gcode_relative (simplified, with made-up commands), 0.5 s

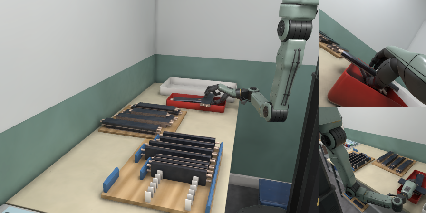R 419 -396 875, 76 -8 -64, 64 -7 77, 39, tips 20 27 148, 31 85 149, 8 85 149, -13 48 79. Base. Camera 416 1432 1443, 16 -93 -33, -98 -18 2

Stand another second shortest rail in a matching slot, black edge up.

G91 G1 X11.9 Y-1.7 Z45.0 A-0.1 B0.8 C0.0 S41.5
M100 (thumb) 0.1 -1.7 1.1
M100 (index) 0.2 1.9 1.0
M100 (middle) 0.0 1.8 1.0
M100 (ring) 0.0 0.0 1.1
